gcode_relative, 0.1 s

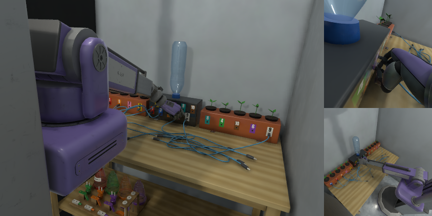R 790 -37 32, 42 -9 -90, -3 -100 9, 0, tips 14 39 104, 19 58 103, 7 33 70, -8 28 63, -17 31 56. Base. Camera -305 -371 444, 89 35 -30, 38 -92 5

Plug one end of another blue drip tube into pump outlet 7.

G91 G1 X-4.6 Y0.7 Z-0.4 A0.0 B0.0 C0.0 S0.1
M100 (thumb) -3.0 -12.0 10.0
M100 (index) -2.0 11.0 9.0
M100 (base) 0.5 0.0 0.0
